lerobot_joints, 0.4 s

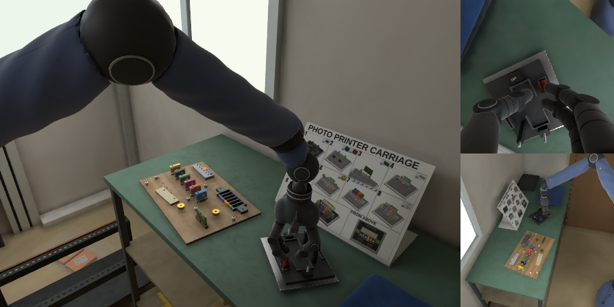R joints 47 136 -105 87 -44 32 5, -143 -1023 65, 0 2 -100, 70 72 1, 17, tips 0 -20 177, 15 21 180, -15 18 178. Torso joints 625. Base. Camera -691 -567 736, 79 -39 -47, -45 -89 -1
{"j1.pos": 46.9, "j2.pos": 135.6, "j3.pos": -105.0, "j4.pos": 87.1, "j5.pos": -43.7, "j6.pos": 31.8, "j7.pos": 4.8, "grip.pos": 11, "thumb_x.pos": 0.0, "thumb_y.pos": -19.7, "thumb_z.pos": 176.8, "index_x.pos": 15.2, "index_y.pos": 21.4, "index_z.pos": 180.2, "middle_x.pos": -15.2, "middle_y.pos": 18.3, "middle_z.pos": 177.9, "t1.pos": 625.0, "forward.pos": 0.0, "left.pos": 0.0, "turn_left.pos": 0.0}

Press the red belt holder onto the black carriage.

{"j1.pos": 46.0, "j2.pos": 136.9, "j3.pos": -103.8, "j4.pos": 87.8, "j5.pos": -43.8, "j6.pos": 31.6, "j7.pos": 4.9, "grip.pos": 4, "thumb_x.pos": 0.0, "thumb_y.pos": -19.6, "thumb_z.pos": 176.8, "index_x.pos": 15.2, "index_y.pos": -0.9, "index_z.pos": 171.4, "middle_x.pos": -15.2, "middle_y.pos": 18.4, "middle_z.pos": 177.8, "t1.pos": 625.2, "forward.pos": 0.0, "left.pos": 0.1, "turn_left.pos": 0.0}
